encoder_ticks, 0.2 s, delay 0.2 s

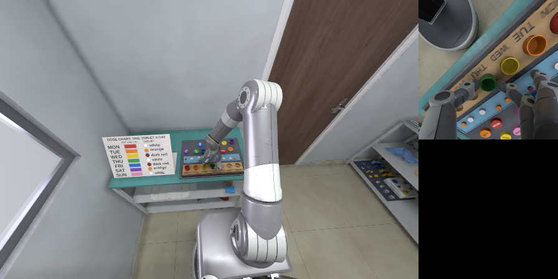R joints 9 46 20 117 -45 28 -8, 518 74 61, 0 0 -100, 73 69 0, 31, tips 0 -28 176, 30 97 176, 0 26 178, -30 95 176. Torso joints 875. Base. Camera 18 149 921, 65 -6 -76, -10 -100 0
2146,2566,2281,3380,1531,2363,1953,31,0,-28,176,30,97,176,0,26,178,-30,95,176,875,0,0,2048

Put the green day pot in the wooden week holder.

2142,2571,2276,3379,1529,2357,1958,38,0,-33,176,30,97,176,0,30,178,-30,95,176,875,0,0,2048
